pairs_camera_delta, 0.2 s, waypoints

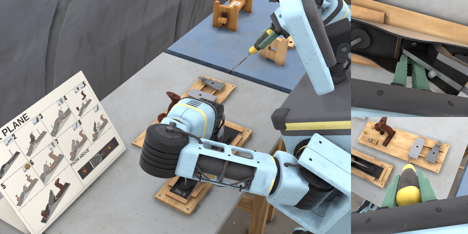R 295 -255 1519, -64 61 46, -4 -63 78, 29. L 92 149 1376, 0 78 63, 53 -53 66, 10. Base. Camera 1025, 0 -78 -63

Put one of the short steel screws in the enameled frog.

R: position x=+0 y=+0 z=+0 rotation rx=+0.2 ry=-0.5 rz=-0.2 grip=-29 | L: position x=+0 y=+0 z=+0 rotation rx=+0.0 ry=-0.3 rz=+0.0 grip=+5 | base forward=+0 left=+0 turn_left=+0.0
